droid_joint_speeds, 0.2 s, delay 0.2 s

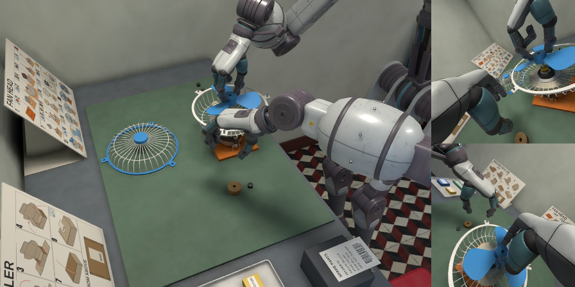R joints 31 29 -23 130 27 -96 24, 555 -124 205, -1 1 -100, 96 28 -1, 18, tips 21 31 153, 23 82 155, 9 55 79. L joints 69 49 -77 113 49 -40 23, 635 42 158, 14 -16 -98, -66 72 -21, 58, tips 21 -18 153, 34 -97 155, 9 -97 155. Torso joints 549. Base. Camera 943 701 844, -28 -68 -68, -92 40 -2

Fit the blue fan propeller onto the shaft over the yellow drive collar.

[-0.06, 0.02, -0.01, 0.00, -0.06, 0.10, -0.01, 0.98, 0.000, 0.000, 0.000, 0.000, 0.000, 0.000, 0.000, 0.000, 0.000, 0.00, 0.00, 0.00, 0.00, 0.00, 0.00, 0.00, 0.51, 0.000, 0.000, 0.000, 0.000, 0.000, 0.000, 0.000, 0.000, 0.000, 0.000, 0.000, 0.000, 0.00]
